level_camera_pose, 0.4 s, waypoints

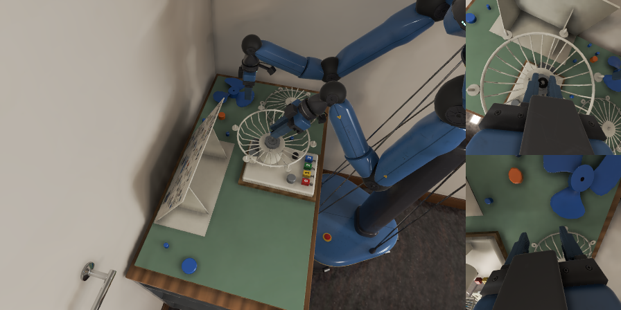R 70 854 921, 0 100 0, 12 0 99, 63. L 145 751 616, -66 75 0, 0 0 100, 21. Base. Camera 1806, 0 82 57, 100 0 0
R517713480500600500512500599063 L536688404434575500500500600021 B500500500

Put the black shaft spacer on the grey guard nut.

R518713480500600500512500599062 L536690404435576500499500600000
